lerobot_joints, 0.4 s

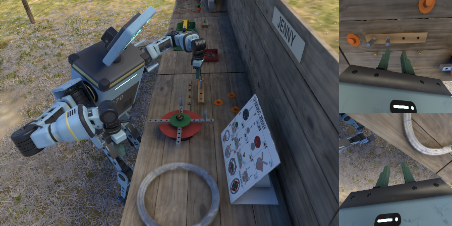R joints 139 69 -96 122 -75 99 -22, 401 -327 1047, 0 0 -100, 97 -25 0, 34. L joints 147 96 -109 126 95 -100 47, 337 453 987, 1 -2 -100, 27 -96 2, 30. Torso joints 413. Base. Camera 1047 -766 1811, -49 61 -62, 82 57 -8
{"right_j1.pos": 138.9, "right_j2.pos": 69.1, "right_j3.pos": -95.9, "right_j4.pos": 121.9, "right_j5.pos": -75.1, "right_j6.pos": 98.9, "right_j7.pos": -21.9, "right_grip.pos": 31, "left_j1.pos": 146.7, "left_j2.pos": 95.7, "left_j3.pos": -109.1, "left_j4.pos": 125.9, "left_j5.pos": 95.1, "left_j6.pos": -100.2, "left_j7.pos": 46.6, "left_grip.pos": 27, "t1.pos": 413.1, "forward.pos": 0.0, "left.pos": 0.0, "turn_left.pos": 0.0}

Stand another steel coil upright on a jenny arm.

{"right_j1.pos": 138.9, "right_j2.pos": 69.1, "right_j3.pos": -95.9, "right_j4.pos": 121.9, "right_j5.pos": -75.1, "right_j6.pos": 99.0, "right_j7.pos": -21.8, "right_grip.pos": 31, "left_j1.pos": 143.3, "left_j2.pos": 98.8, "left_j3.pos": -110.0, "left_j4.pos": 123.2, "left_j5.pos": 90.8, "left_j6.pos": -97.9, "left_j7.pos": 40.5, "left_grip.pos": 27, "t1.pos": 413.1, "forward.pos": 0.0, "left.pos": 0.0, "turn_left.pos": 0.0}
